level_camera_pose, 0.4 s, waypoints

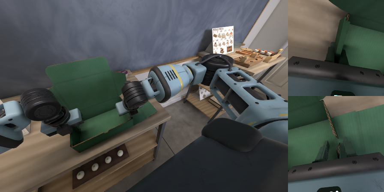R -84 390 312, -26 88 40, 86 3 51, 40. L -300 404 208, -7 99 12, 87 0 50, 9. Base. Camera 431, 0 68 74, 100 0 0
R479597328474588540586503551040 L425601302493599512587500550009 B500500500

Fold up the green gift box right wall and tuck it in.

R486584326462591519582523552000 L425602302494599512587499550004
